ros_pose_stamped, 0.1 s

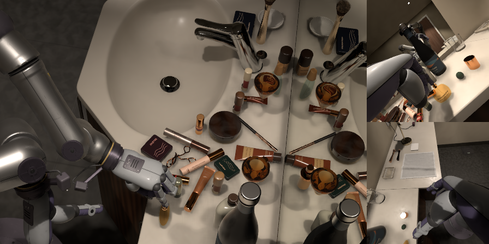R 386 -285 246, 63 1 -78, -53 -72 -44, 106, tips 16 -12 136, 28 115 137, 5 116 138, -18 116 134. L 564 -147 80, 45 -20 -87, -75 44 -49, 0, tips 23 -48 89, 23 -53 137, 5 -37 99, -11 -30 88. Camera 474 -742 1353, 11 53 -84, 99 -14 4
right_pose: {position: {x: 0.3856, y: -0.2852, z: 0.2459}, orientation: {x: -0.876, y: 0.348, z: -0.308, w: 0.129}}
right_gripper: {position: 0.1056}
right_thumb: {thumb_x: 0.0164, thumb_y: -0.0121, thumb_z: 0.1357}
right_index: {index_x: 0.0284, index_y: 0.1147, index_z: 0.1373}
right_middle: {middle_x: 0.0055, middle_y: 0.1158, middle_z: 0.1379}
right_ring: {ring_x: -0.0176, ring_y: 0.1158, ring_z: 0.1339}
left_pose: {position: {x: 0.5639, y: -0.1474, z: 0.0802}, orientation: {x: -0.488, y: 0.835, z: -0.206, w: 0.150}}
left_gripper: {position: 0.0000}
left_thumb: {thumb_x: 0.0232, thumb_y: -0.0477, thumb_z: 0.0889}
left_index: {index_x: 0.0225, index_y: -0.0528, index_z: 0.1374}
left_middle: {middle_x: 0.0055, middle_y: -0.0366, middle_z: 0.0987}
left_ring: {ring_x: -0.0109, ring_y: -0.0305, ring_z: 0.0882}

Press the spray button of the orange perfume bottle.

right_pose: {position: {x: 0.3861, y: -0.2855, z: 0.2456}, orientation: {x: -0.876, y: 0.349, z: -0.308, w: 0.129}}
left_pose: {position: {x: 0.5637, y: -0.1473, z: 0.0771}, orientation: {x: -0.488, y: 0.838, z: -0.197, w: 0.146}}
left_thumb: {thumb_x: 0.0230, thumb_y: -0.0479, thumb_z: 0.0884}
left_index: {index_x: 0.0228, index_y: -0.0511, index_z: 0.1369}
left_middle: {middle_x: 0.0055, middle_y: -0.0364, middle_z: 0.0985}
left_ring: {ring_x: -0.0110, ring_y: -0.0304, ring_z: 0.0881}
